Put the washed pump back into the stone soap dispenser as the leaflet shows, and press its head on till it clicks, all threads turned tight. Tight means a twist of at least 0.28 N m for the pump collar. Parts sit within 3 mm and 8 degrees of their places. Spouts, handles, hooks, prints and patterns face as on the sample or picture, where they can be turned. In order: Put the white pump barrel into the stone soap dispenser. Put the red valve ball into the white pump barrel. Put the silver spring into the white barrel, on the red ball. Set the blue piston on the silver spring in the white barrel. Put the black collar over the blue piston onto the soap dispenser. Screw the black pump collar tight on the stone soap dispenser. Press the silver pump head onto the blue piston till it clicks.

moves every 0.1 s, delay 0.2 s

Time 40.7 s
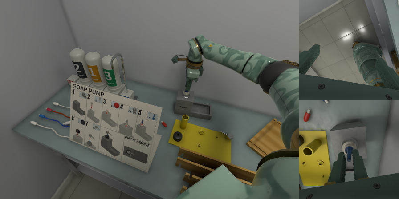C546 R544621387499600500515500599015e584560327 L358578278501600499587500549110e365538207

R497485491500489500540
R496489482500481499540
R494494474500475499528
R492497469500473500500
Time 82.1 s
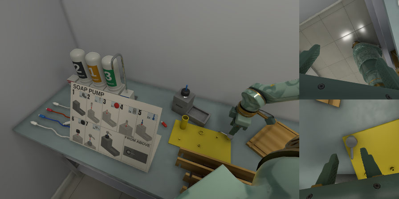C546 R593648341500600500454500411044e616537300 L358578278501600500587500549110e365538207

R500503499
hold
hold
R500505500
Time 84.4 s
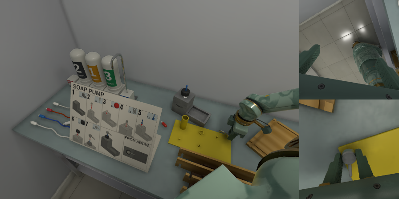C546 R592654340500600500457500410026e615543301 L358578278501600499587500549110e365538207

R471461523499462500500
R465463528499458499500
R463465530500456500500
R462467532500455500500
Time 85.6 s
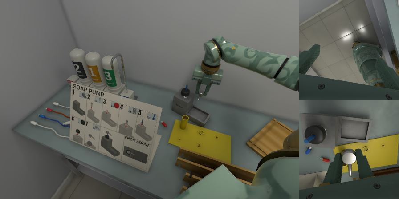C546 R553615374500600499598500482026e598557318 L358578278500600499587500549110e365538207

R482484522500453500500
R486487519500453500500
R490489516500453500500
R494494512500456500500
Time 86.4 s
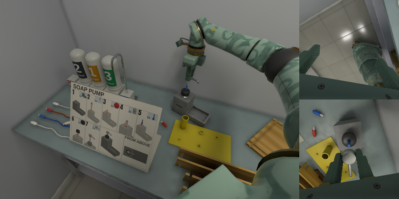C546 R543608388501600499552500586026e584553328 L358578278501600499587500549110e365538207

hold
hold
hold
R500504499
R499508498
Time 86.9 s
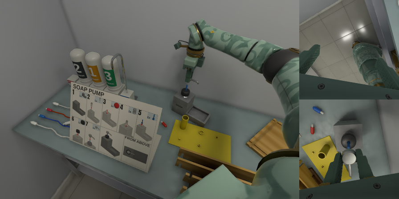C546 R543609388501600499549500587026e584553328 L358578278501600499587500549110e365538207

R499510498
R500509499
R500508500
R500506500
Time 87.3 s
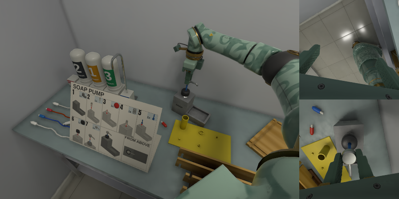C546 R543613388501600499549500587026e583555328 L358578278501600499587500549110e365538207

R501506499
R501506499
hold
hold
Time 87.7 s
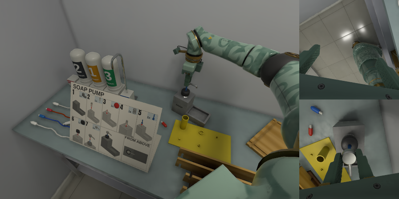C546 R543616388501600499549500587026e583556328 L358578278501600499587500549110e365538207

hold
R500503500
R500505500
R501508500
R501510500
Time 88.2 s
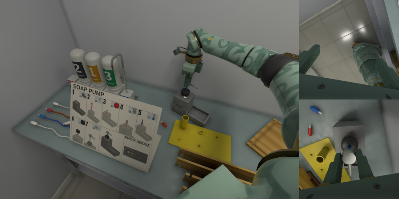C546 R543616388501600499549500587026e583556328 L358578278501600500587500549110e365538207

R501512499
R501515499
R501518499
R501520500
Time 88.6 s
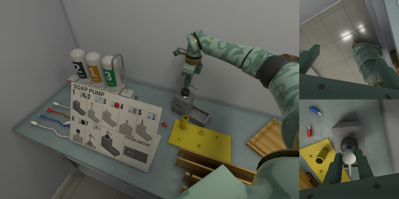C546 R543618389501600500550500587026e583557329 L358578278501600500587500549110e365538208

hold
R502520499498499500500
R502514499
R501508499
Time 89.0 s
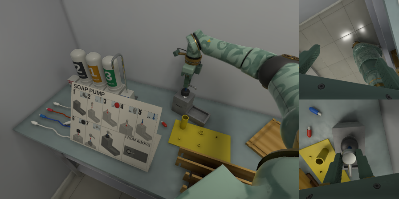C545 R543618389501600501550499587026e583557330 L358579278501600500587499549110e366538208

R501504500
R501500500
hold
hold
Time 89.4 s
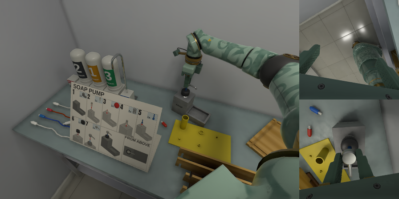C546 R543617388501600500549500587026e583557328 L358578278501600500587500549110e365538207

R500500499500500500522
hold
hold
R500499500
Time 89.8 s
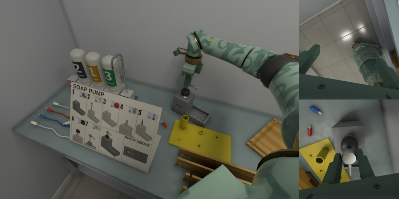C546 R543617388501600499549500587044e583557328 L358578278501600500587500549110e365538207

R500498500
R500493500
R500487500500500500540
R501479500500500500540
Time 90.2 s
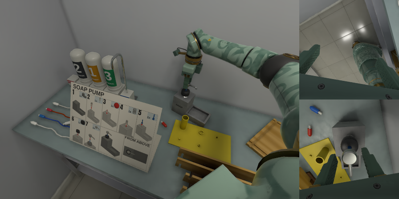C546 R543617388501600499549500587048e583556328 L358578278501600500587500549110e365538207

R502473499500500500540
R510473497500500500521
R520478494
R531485492
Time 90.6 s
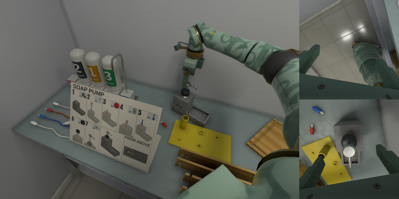C546 R543608388501600499549500587110e585552328 L358578278501600499587500549110e365538207

R537490491
R539492490
R537492490
R528493492
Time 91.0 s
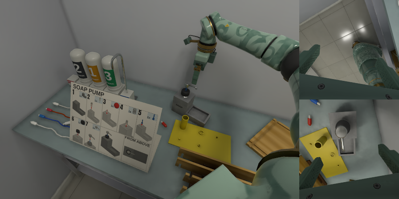C546 R556602385501600499549500587110e595548322 L358578278501600499587500549110e365538207

R519496495
R509498498
hold
hold
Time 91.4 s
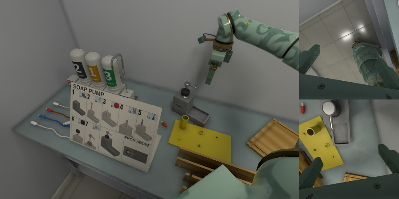C546 R566600382500600499549500587110e600547318 L358578278501600500587500549110e365538207

R500500499
hold
hold
hold
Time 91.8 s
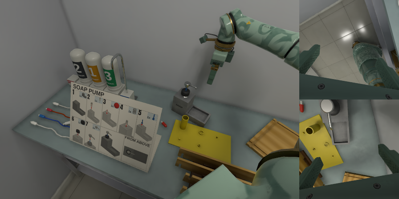C546 R567600382501600499549501587110e601546318 L358578278501600499587500549110e365538207

hold
hold
hold
hold
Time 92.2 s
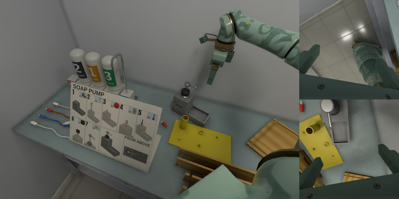C546 R567600382501600499549501587110e601546318 L358578278501600499587500549110e365538207

done
